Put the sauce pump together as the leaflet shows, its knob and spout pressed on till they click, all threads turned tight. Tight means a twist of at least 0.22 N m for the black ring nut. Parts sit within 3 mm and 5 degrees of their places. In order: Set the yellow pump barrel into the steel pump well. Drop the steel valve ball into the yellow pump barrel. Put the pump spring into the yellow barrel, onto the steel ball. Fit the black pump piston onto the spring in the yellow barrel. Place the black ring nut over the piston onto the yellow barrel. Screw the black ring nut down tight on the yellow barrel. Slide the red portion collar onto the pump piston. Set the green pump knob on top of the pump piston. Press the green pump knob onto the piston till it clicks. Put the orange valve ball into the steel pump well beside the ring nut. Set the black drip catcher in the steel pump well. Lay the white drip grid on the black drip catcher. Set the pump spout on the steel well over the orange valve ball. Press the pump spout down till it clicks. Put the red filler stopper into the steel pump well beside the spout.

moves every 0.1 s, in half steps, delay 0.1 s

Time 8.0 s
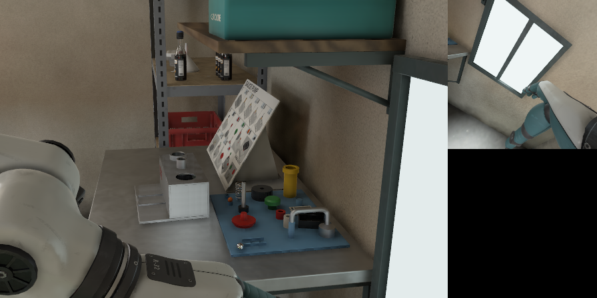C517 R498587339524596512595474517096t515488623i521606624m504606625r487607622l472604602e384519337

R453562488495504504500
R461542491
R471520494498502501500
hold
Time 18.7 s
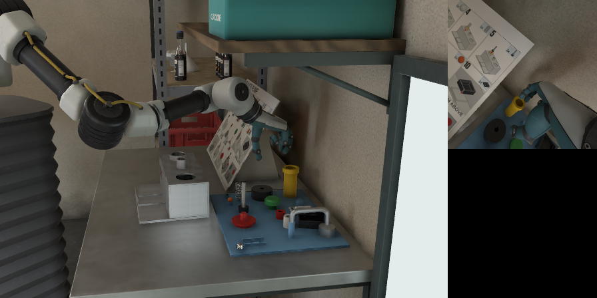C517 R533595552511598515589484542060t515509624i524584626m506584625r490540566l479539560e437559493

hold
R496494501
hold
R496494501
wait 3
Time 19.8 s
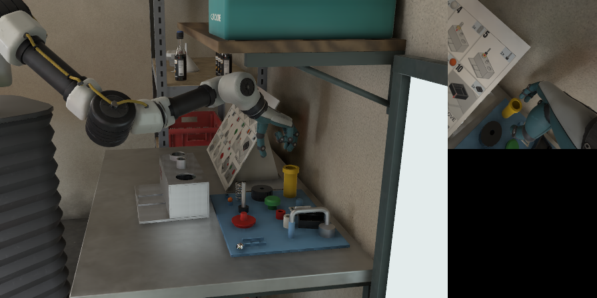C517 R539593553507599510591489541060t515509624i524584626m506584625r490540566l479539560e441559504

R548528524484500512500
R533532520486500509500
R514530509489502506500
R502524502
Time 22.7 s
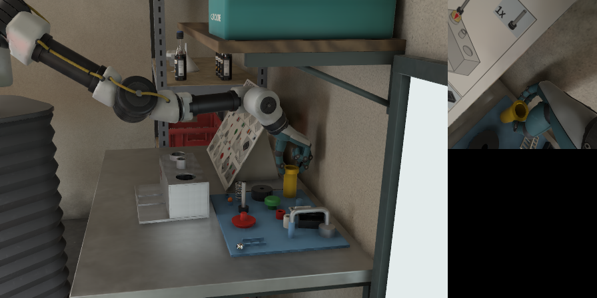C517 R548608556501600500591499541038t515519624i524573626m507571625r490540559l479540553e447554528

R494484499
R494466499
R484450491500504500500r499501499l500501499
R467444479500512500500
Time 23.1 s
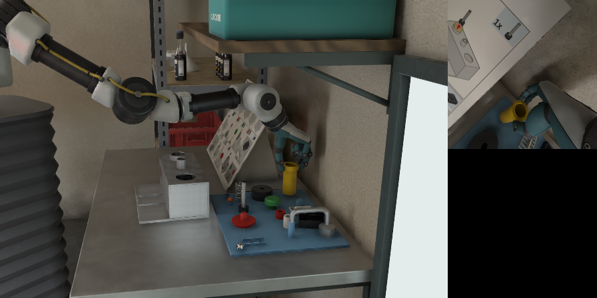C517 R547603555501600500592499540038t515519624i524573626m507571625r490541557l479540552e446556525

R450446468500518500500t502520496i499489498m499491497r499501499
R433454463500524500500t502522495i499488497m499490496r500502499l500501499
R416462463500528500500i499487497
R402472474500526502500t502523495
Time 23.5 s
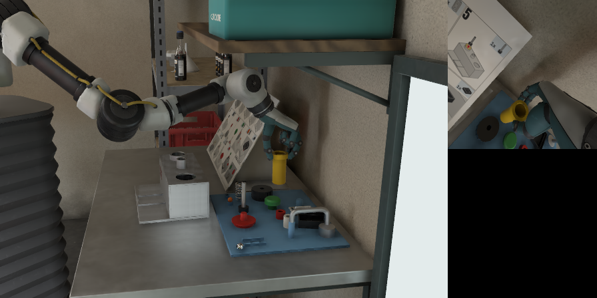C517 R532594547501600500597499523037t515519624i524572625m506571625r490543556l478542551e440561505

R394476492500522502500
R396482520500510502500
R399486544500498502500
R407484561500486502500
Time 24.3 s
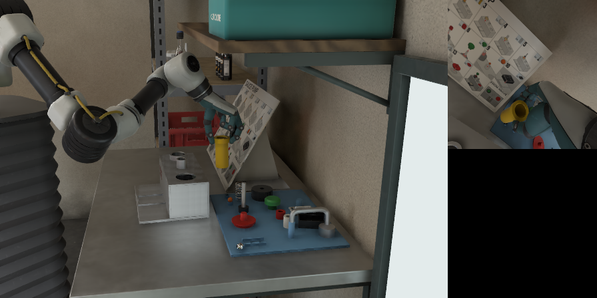C517 R493585563501600500594499534037t515519624i524572625m506571625r490543556l478542551e428567492

R404452537500472500500
R402450529498472500500
R403456525498474502500
R418474520500478502500
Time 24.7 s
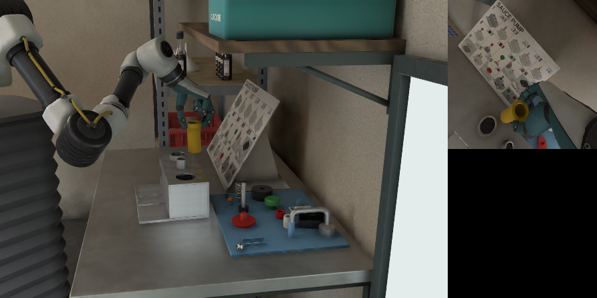C517 R476577567501600500587499549037t515519624i524572625m506571625r490543556l478542551e426569492

R440496515500482502500
R465510510
R485514505
R495510505
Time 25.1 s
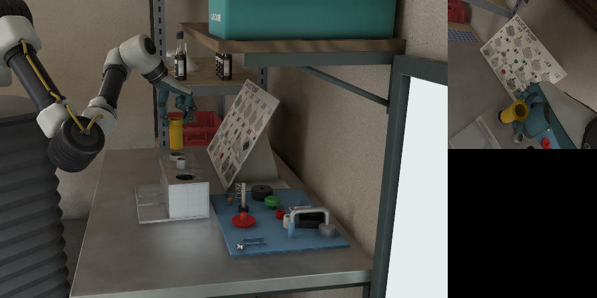C517 R468578569500600500583500556037t515519624i524572625m506571625r490543556l478542551e421572492

R499506504
R499504504
hold
hold
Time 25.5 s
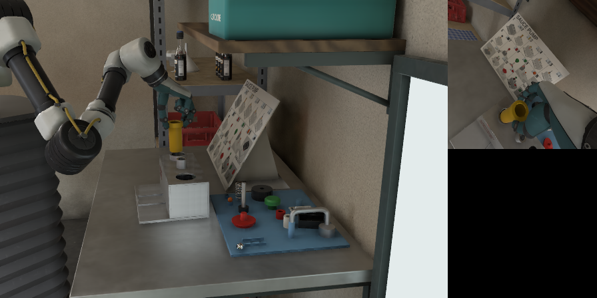C517 R468579569500600500583500556037t515519624i524572625m506571625r490543556l478542551e420574493

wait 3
R499498506
hold
R499498506
R499498504
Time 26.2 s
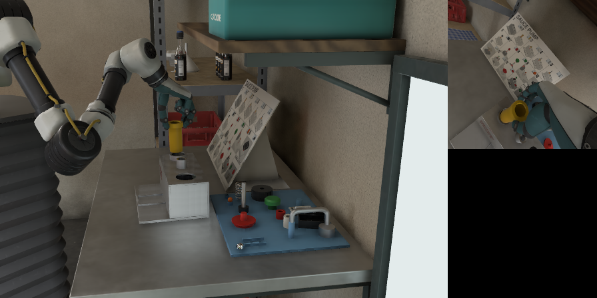C517 R468580569500600500583500556037t515519624i524572625m506571625r490543556l478542551e419575494

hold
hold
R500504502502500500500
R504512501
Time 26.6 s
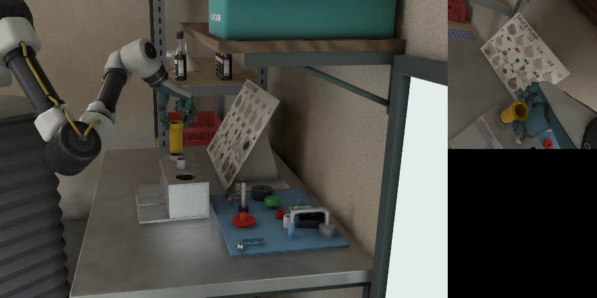C517 R468580569500600500583500556037t515519624i524572625m506571625r490543556l478542551e419574493

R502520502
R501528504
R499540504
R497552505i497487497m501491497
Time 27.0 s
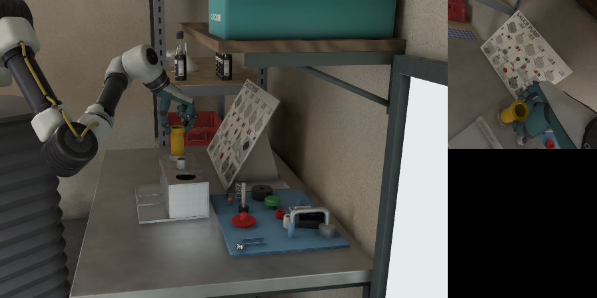C517 R469586569500600501583499556037t515519624i524572625m506571625r490543556l478542551e415577493

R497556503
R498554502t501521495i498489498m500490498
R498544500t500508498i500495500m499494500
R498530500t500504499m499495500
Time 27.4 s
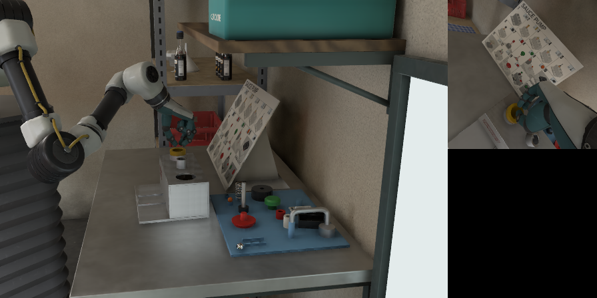C517 R469596569500600501583499556003t517542619i522559623m506561622r490543556l478542551e407581494

R498520500500500502500t499494502i501504502m500503502r500499502l500499501
R498520498499500504500t499480504i502517503m501516504r500499504l501498505
Rt498471505i502525503m501523505r500497507l501497506
Rt499475503i502528503m501525505r500498508l501499507
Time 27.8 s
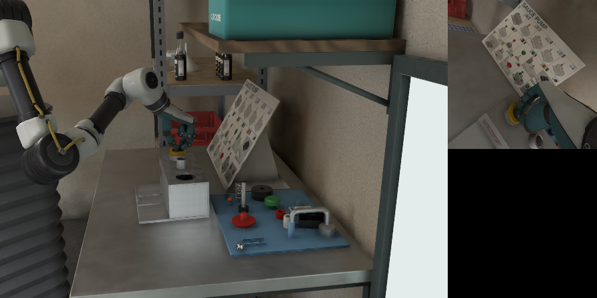C517 R469597569502600502582497556006t516537621i522557622m506560620r490542559l478540553e407581493

R498518502t498471503i502531503m500526505
Rt498467503i502532503m500523505r500500502
Rt498464503i503536503m500508502r500500501l500500501
Rt498460502i503540502m500497500r500500501
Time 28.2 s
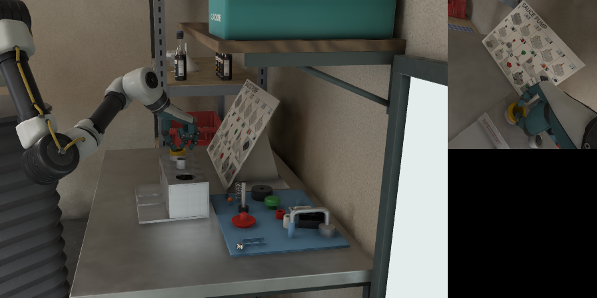C517 R469596570502600503582497557033t516531621i522569623m506589626r490540565l479539559e408580494

Rt499460500i503533500m500493499
Rt500460500i500495501
Rt502460499i499484502m500497500
Rt502460499i499483502
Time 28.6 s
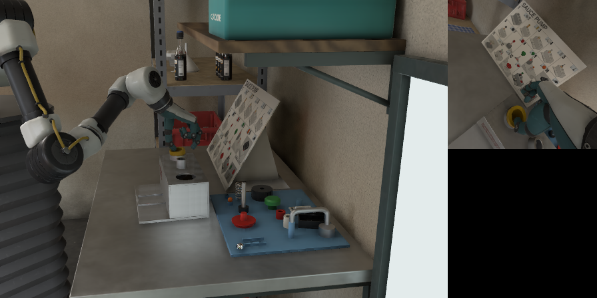C517 R471596571501600502582498557047t514524622i524590625m506582625r490540566l479539559e409581495

Rt502458498
Rt502459498
Rt503461498
Rt504462498
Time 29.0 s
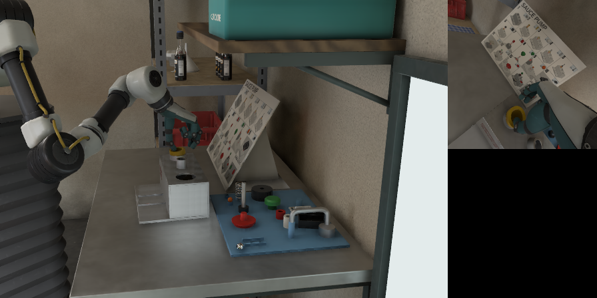C517 R471596571501600502583498556042t516525623i524582626m506581625r490540566l479539559e409581495

Rt504464498
Rt505466499
R484520493t500487502i500495500m500495500
R489514496t499493502
R491504498t499495502i500495500m500495500
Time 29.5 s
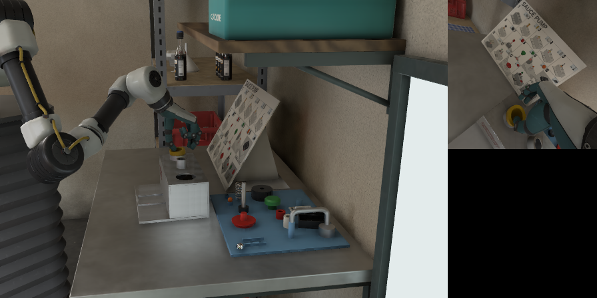C517 R470596570500600501583499556035t516528622i524578626m506578625r490540566l479539559e409581495

R496496499t499490502i500494500m500495500
R496486501t500491502i500497500m500498500
R497478503t500499500i499494499m500495499r500500499l500500499
R496474501t500494501i500498500m500499500r500501500l500500501
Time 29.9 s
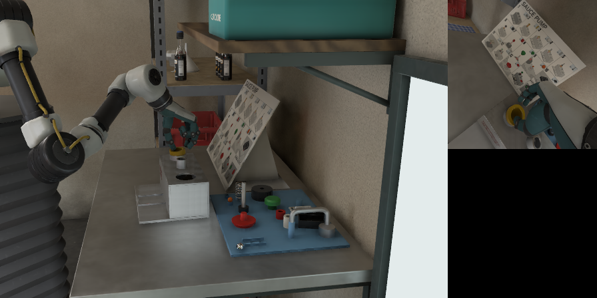C517 R470595570500600501583500556035t515524624i524573626m506573625r490540566l479539559e410580495

R497474503i500499500m500499500r500501500
R498480502r500500501l500500501
R498486502
hold
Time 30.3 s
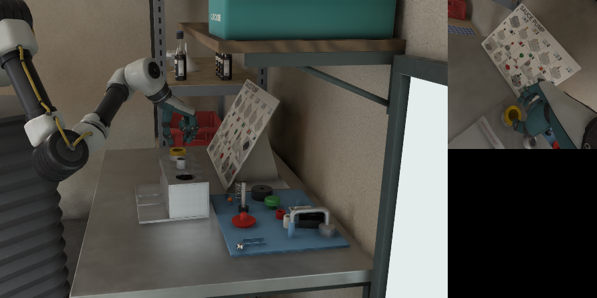C517 R470591570500600501583499556036t515521624i524572626m506572625r490540566l478539560e412579495

hold
hold
R503484497500504500500
R512472489500510500500t500505500i500496500m500496500
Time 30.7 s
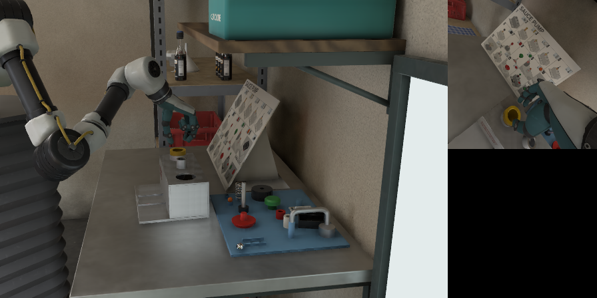C517 R470590570500600501583500555036t515521624i524572626m506572625r490540567l478539560e413578494

R527474476500520500500t500505499i500497499m500498499r500500499l501500499
R541488463500530500500t500504500i500496500m500496500
R547496453500538500500t500506499i500496499m500497499
R548498449500540500500t500500501i500499501m500498501
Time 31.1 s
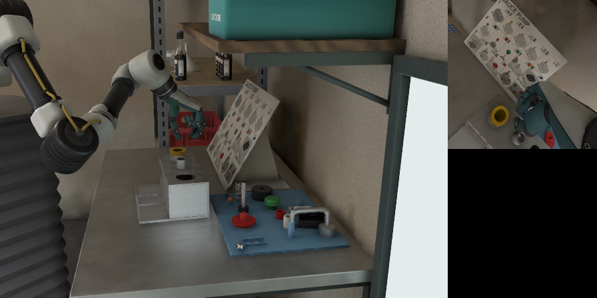C517 R478587563500600502592500539027t515526624i524568625m506568625r490540566l479539559e422568485

R548500449498540500500t500506499i500497499m500498499
R547502451498540500500t500498501i500501501m500501501
R545504451500540500500i500501500
R544506450500540500500m500501501
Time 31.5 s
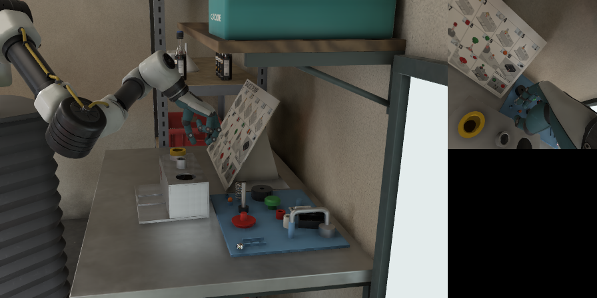C517 R488588552500600501599500512025t515528624i524567626m506568625r490540566l479539559e428556477

R544508448498540500500
R542512448498538500500
R540514448500538498500
R539516444500540498500
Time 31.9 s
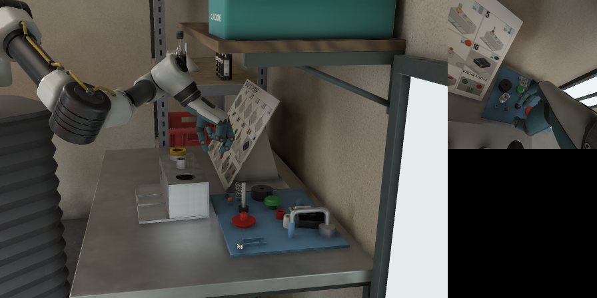C517 R497590541500600501599500484027t515526625i524568625m506568625r490540566l479539559e431549474

R536518441498540500500
R536520439498540500500
R532520440500538500500
R529522436500538500500
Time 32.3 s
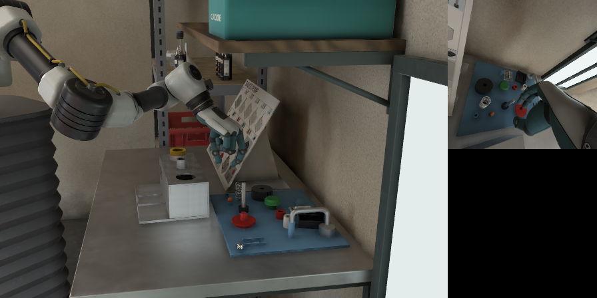C517 R506595527500600501589501454027t515526625i524568625m506568625r490540566l479539559e432548474

R526524431498540498500
R521528426498540500500
R515528419500540500500
R514528411500540500500
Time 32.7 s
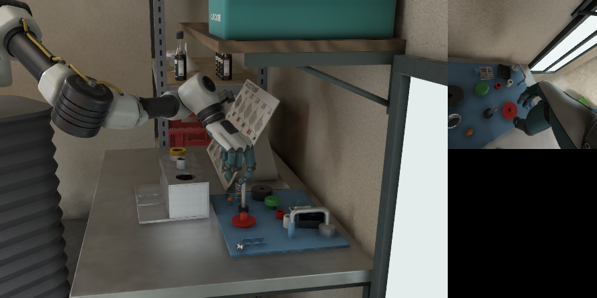C517 R510601514500600501575501434027t515526625i524568625m506568625r490540566l479539559e433544472

R508528404498538498500
R501530400498538500500
R496526407498532500500
R493524420500528500500
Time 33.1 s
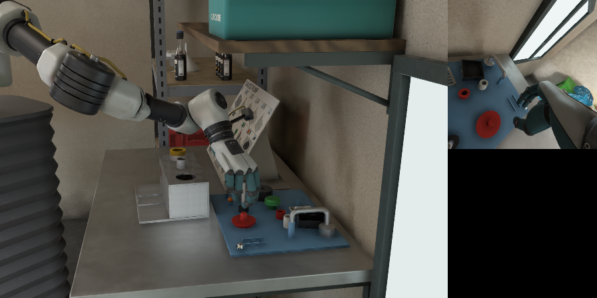C517 R511608494500600500556500417027t515526625i524568625m506568625r490540566l479539559e436530468

R493520430500524500500e518444500
R491516441498520500500e508472500
R492508465e502492500
R494500489500504500500
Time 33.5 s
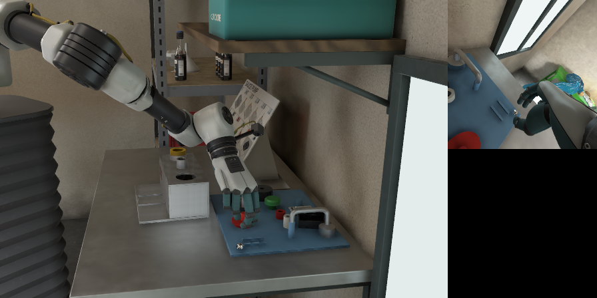C517 R511612482500600500544500410027t515526625i524568625m506568625r490540566l479539559e438523468

hold
R496492501
hold
hold
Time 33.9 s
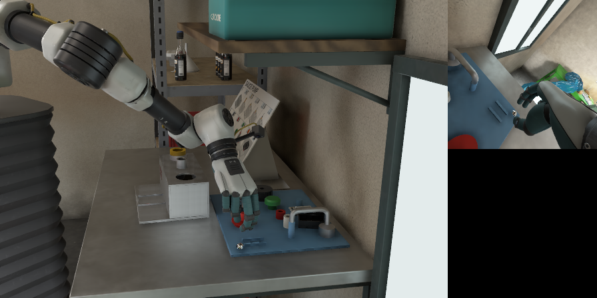C517 R511612482500600500544500410027t515526625i524568625m506568625r490540566l479539559e439522468

R496500493500504498500e476552491
R494510491500510500500
R490522492500514500500
R490532494498514500500
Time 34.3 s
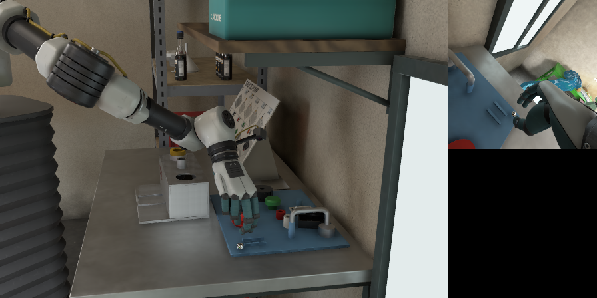C517 R511615481500600500538500408027t515526625i524568625m506568625r490540566l479539559e433536468

R492542491498516500500t500505500i500496500m500496500
R493542495t500506500i500495500m500495500
R496534499t500506500i500495500m500495500
R496518501t500505500i500495500m500495500
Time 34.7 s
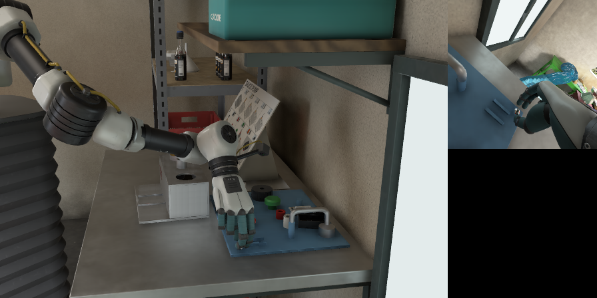C517 R510623479499600500532500405017t515531625i524564625m506564625r490540566l479539559e428552473

Rt500505500i500495500m500495500
Rt500505500i500494500m500495500
Rt500503500i500496500m500495500
Rt500500499i500499500m500495500
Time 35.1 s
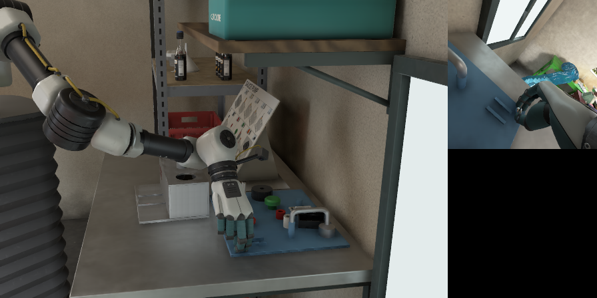C517 R509624479500600499532500405010t515534625i524560626m506558626r490540566l479539559e428553474

Rt500500499m500494499
Rt500507498i499495499m500499499
Rt501512497i499493498m500499498r500500498l500500498
Rt501513497r500500497
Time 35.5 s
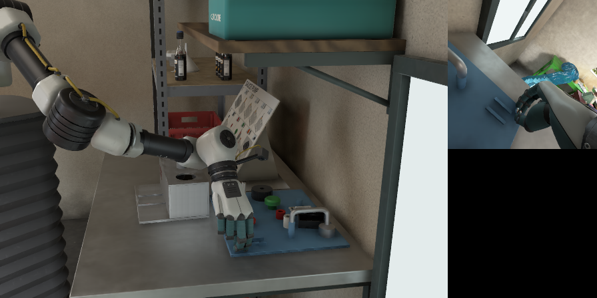C517 R509624479500600499532500405008t514535625i524559626m506556625r490540565l479539559e428553474

Rm500497499l501500497
Rt502509498m500497499r500500497
R500496498i498493498r500500497l501500498
Rl500500498
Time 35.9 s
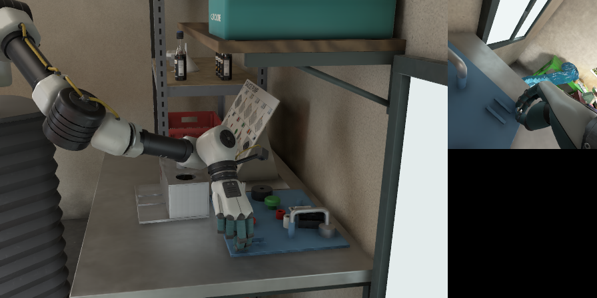C517 R510624479500600499532500405007t514536625i525559626m506556625r490540561l480539555e428553474

Rr500500497l500500498
hold
Rr500501497l500501498
hold
R498488502
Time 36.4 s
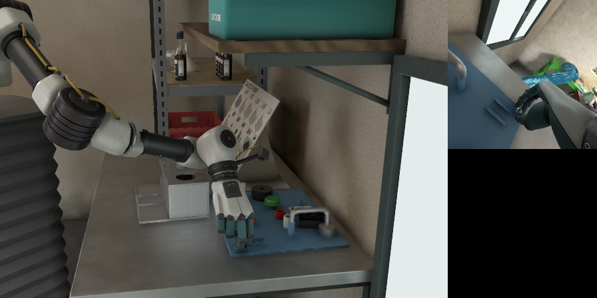C517 R510624479500600499532500405007t514536625i524559626m506556625r491541558l479540553e428553474

R499472504
R498456519500496500500t503509497i498492497r499501499l500501499
R496448548500488500500
R493446573500480500500
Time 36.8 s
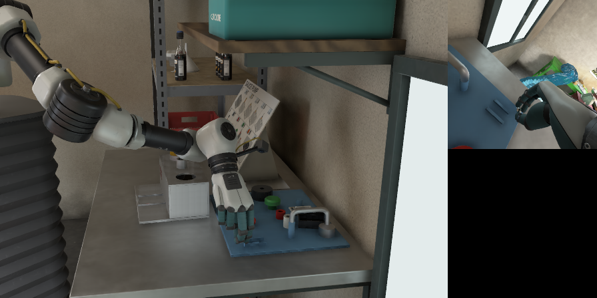C517 R510617483500600499535499406007t515536625i524559626m506556625r490541557l479541552e430546471

R495448589500476500500
R494450597500472500500t502510497m500498499r500501499
R494454604500470500500
R492460604500470502500t502511497l500501499
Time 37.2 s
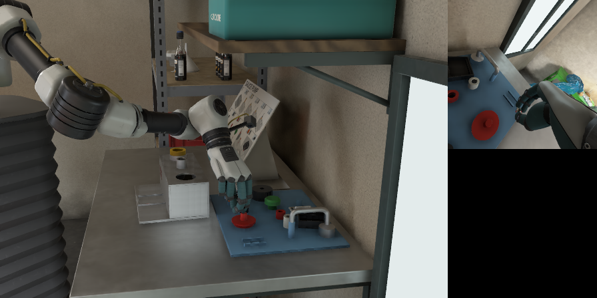C517 R508608502500600499552499415007t515535625i524559626m506556625r490542556l478541552e431550474

R492464604500468502500t503512496i498491497r500501499
R490466606500466500500t503513496m500497499
R489472609500464500500
R484478608502464500500
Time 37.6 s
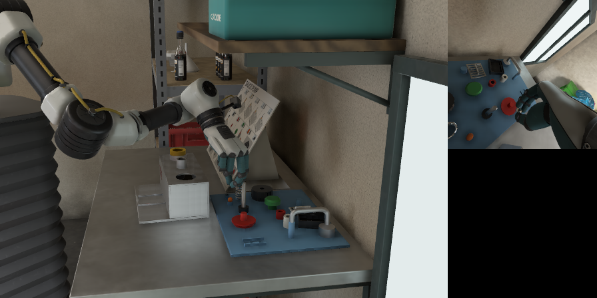C517 R506601523500600499571500429006t515536624i524559626m506556625r490543556l478542551e428565488

R482484604500464500500
R475486604500462500500
R466490599500462500500
R455490596502462500500
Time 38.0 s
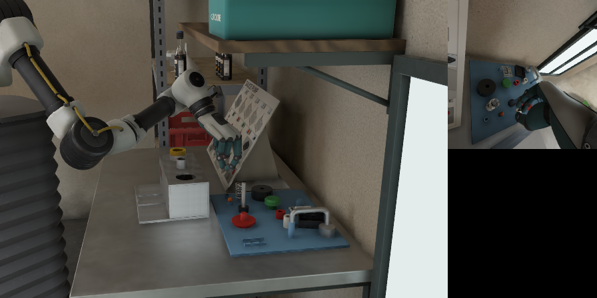C517 R501599544500600499587500450006t515536624i524559626m506556625r490543556l478542551e423576505

R443486588500466500500
R431480578500472500500
R418472567500480500500
R410466556502484500500
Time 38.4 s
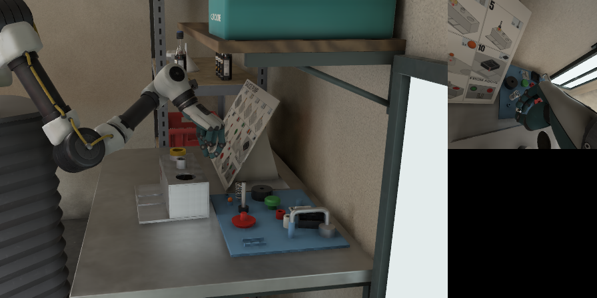C517 R485595562500600499595500470006t515536624i524559626m506556625r490543556l478542551e412584519

R406460547500490500500
R413466535
R430478525500498502500
R452494514
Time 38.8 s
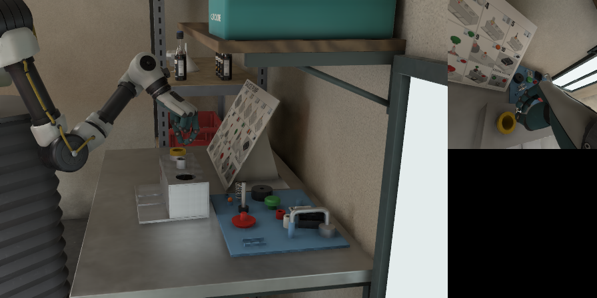C517 R469589568500600500596500473006t515536624i524559626m506556625r490543556l478542551e398589534

R477510505
R492514502500500500500
R498510500
hold
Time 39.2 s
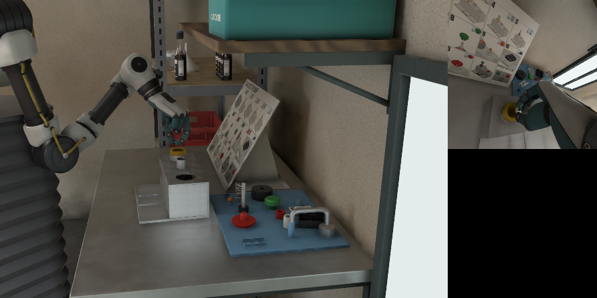C517 R468592568500600500596500473006t515536624i524559626m506556625r490543556l478542551e393590535

R498498502
hold
hold
R500500502
R503504503
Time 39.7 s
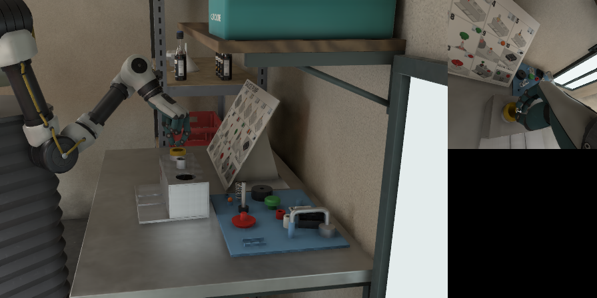C517 R468592568500600500596500473006t515536624i524559626m506556625r490543556l478542551e393590535

R501508504
R498510502t502511497i499492497m500498499
Rt501504499i499496499m500499500
R498502500t500499500i500501500m500501500
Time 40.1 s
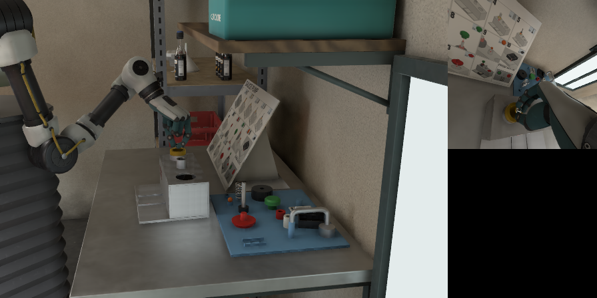C517 R468594569500600500596500473007t515536625i525559626m506556625r490543556l478542551e393590534

Rt500497500i499503500m500503500
Rt500495500i500505500m500505500
Rt500493499i499507499m500509500r500499504l500498503
Rt500495499i500504499r500499503l500499503
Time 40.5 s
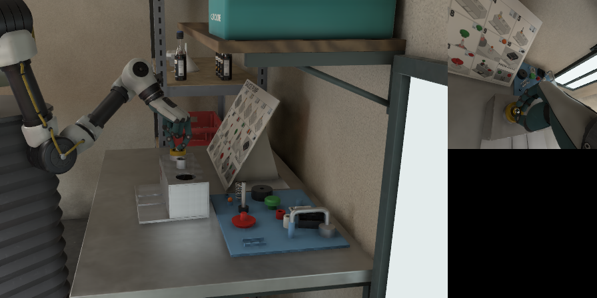C517 R468594569500600500596500473014t515532625i524563626m506559625r490543556l478542551e393590534

Rt500497500r500498507l501498506
Rr500499504l501499503
Ri500499500
Rr500500502l500500502
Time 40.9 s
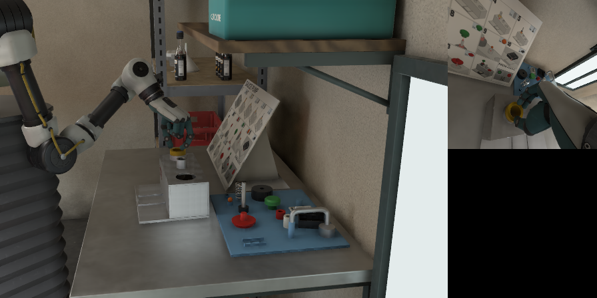C517 R468594569500600500596500473023t515528625i524565625m506566625r490541563l478540557e393590534

Rr500500502
Rr500500502
Rr500500502l500500502
R502492502t500491500i500510500m500509500
R512480497m500510500r500500502
R533476491l501499501
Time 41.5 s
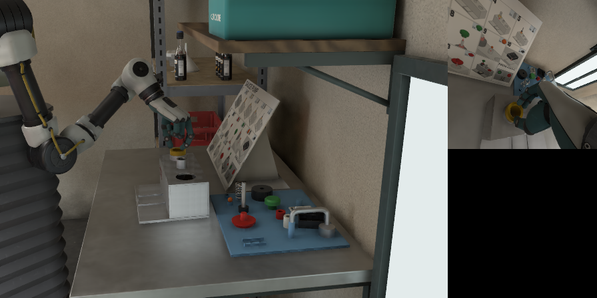C517 R469594569500600500596500473031t515524625i524570625m506570625r490541565l478540559e395590534

R563484480
R587496469
R597498457500502500500
R593504447
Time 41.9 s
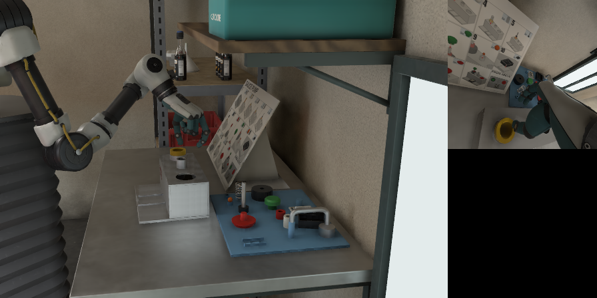C517 R483592564499600499596500473041t515519625i524575625m506576625r490541566l479539560e412585522

R586518443502502498500
R580536446
R581548456
R577552467
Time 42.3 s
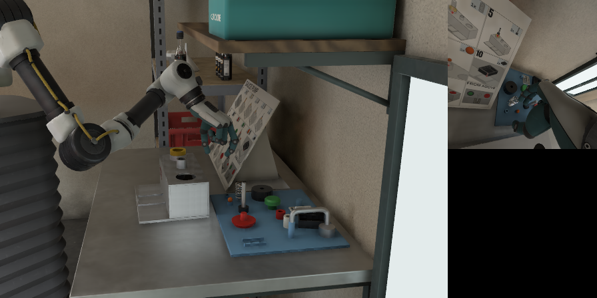C517 R501597553500600500596500472041t515519625i524575625m506576625r490541566l479539560e423577508

R557552480500498498500
R535546490
R514534497
R502522502
